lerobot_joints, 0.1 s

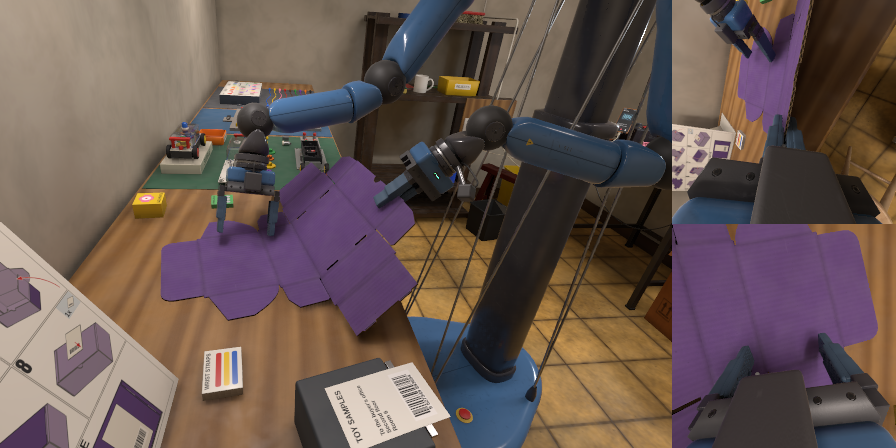R joints -5 29 54 25 -70 -88, 642 -73 29, 20 42 -89, 98 -9 18, 93. L joints -27 -26 127 -6 -55 -68, 405 67 131, 68 -26 -68, -71 1 -71, 7. Torso joints 756. Base. Camera 752 641 441, -35 -80 -48, -93 37 7
{"right_j1.pos": -5.4, "right_j2.pos": 29.5, "right_j3.pos": 53.6, "right_j4.pos": 24.8, "right_j5.pos": -70.1, "right_j6.pos": -87.5, "right_grip.pos": 99, "left_j1.pos": -27.4, "left_j2.pos": -25.5, "left_j3.pos": 126.9, "left_j4.pos": -5.8, "left_j5.pos": -54.7, "left_j6.pos": -68.0, "left_grip.pos": 8, "t1.pos": 755.9, "forward.pos": 0.0, "left.pos": 0.0, "turn_left.pos": 0.0}

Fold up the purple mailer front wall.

{"right_j1.pos": -5.5, "right_j2.pos": 29.2, "right_j3.pos": 52.8, "right_j4.pos": 24.7, "right_j5.pos": -68.8, "right_j6.pos": -88.2, "right_grip.pos": 100, "left_j1.pos": -26.2, "left_j2.pos": -23.4, "left_j3.pos": 127.1, "left_j4.pos": -4.1, "left_j5.pos": -58.6, "left_j6.pos": -69.4, "left_grip.pos": 0, "t1.pos": 755.5, "forward.pos": 0.0, "left.pos": 0.0, "turn_left.pos": 0.0}
